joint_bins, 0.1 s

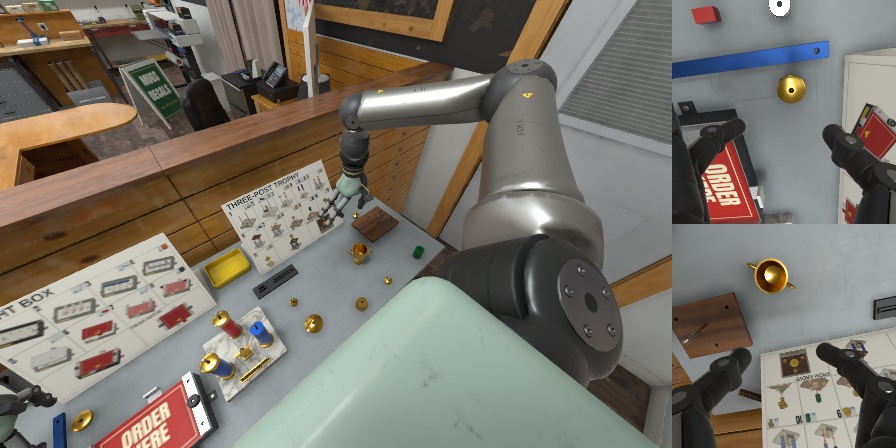R joints 120 63 -130 104 -75 9 45, 487 -418 264, -1 -1 -100, 13 99 -1, 55, tips 0 -38 145, 23 102 129, 0 36 147, -23 101 131. L joints 93 57 -123 82 -60 6 -75, 523 455 117, -1 0 -100, 98 -19 -1, 66, tips 0 43 145, 23 -95 136, 0 -41 147, -23 -95 136. Torso joints 909. Base. Camera 117 -50 783, 51 -42 -75, -63 -77 0

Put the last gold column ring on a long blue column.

128 128 128 128 128 128 128 113 128 128 128 128 128 128 128 128 128 128 128 128 122 124 127 120 135 130 121 136 128 128 128 128 128 128 128 128 128 128 128 128 128 128 128 128
